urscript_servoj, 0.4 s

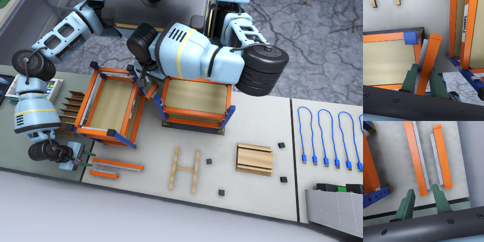R joints 114 34 -115 59 -60 64 105, 623 -270 59, -1 27 -96, 100 3 0, 36. L joints 137 17 -88 124 -67 85 90, 299 18 278, 1 0 -100, -27 -96 0, 25. Torso joints 436. Base. Camera 627 206 834, -33 -11 -94, -19 98 -5
servoj([1.9909, 0.5867, -2.0096, 1.0379, -1.0460, 1.1210, 1.8289]) # right
rq_move(171) # right
servoj([2.3866, 0.2993, -1.5409, 2.1581, -1.1680, 1.4808, 1.5707]) # left
rq_move(197) # left
set_torso([0.436])
set_base([0.000, 0.000, 0.0000])

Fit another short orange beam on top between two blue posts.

servoj([1.9798, 0.5821, -2.0098, 1.0327, -1.0489, 1.1112, 1.8269]) # right
servoj([2.3881, 0.2927, -1.5390, 2.1660, -1.1665, 1.4762, 1.5844]) # left
rq_move(255) # left
